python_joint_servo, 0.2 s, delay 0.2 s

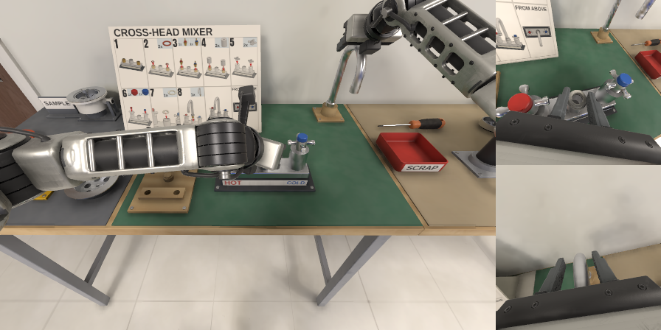R joints 84 31 -59 56 -133 57 24, 750 -291 230, 83 -3 -55, -3 -100 0, 50. L joints 74 22 -84 114 -151 73 68, 485 -47 95, 70 -36 -62, -46 -89 0, 32. Torso joints 370. Base. Head -1 44. Camera 122 -1 397, 72 -1 -69, -2 -100 0
right.servo_j([1.461, 0.542, -1.025, 0.978, -2.314, 0.994, 0.426])
right.gripper.move(0.050)
left.servo_j([1.295, 0.382, -1.465, 1.990, -2.630, 1.279, 1.186])
left.gripper.move(0.032)
torso.move(0.370)
base.move(0.000, 0.000, 0.000)
head.move(-0.018, 0.767)

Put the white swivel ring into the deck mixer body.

right.servo_j([1.462, 0.540, -1.025, 0.974, -2.314, 0.993, 0.425])
right.gripper.move(0.015)
left.servo_j([1.292, 0.377, -1.464, 1.984, -2.629, 1.286, 1.193])
left.gripper.move(0.042)
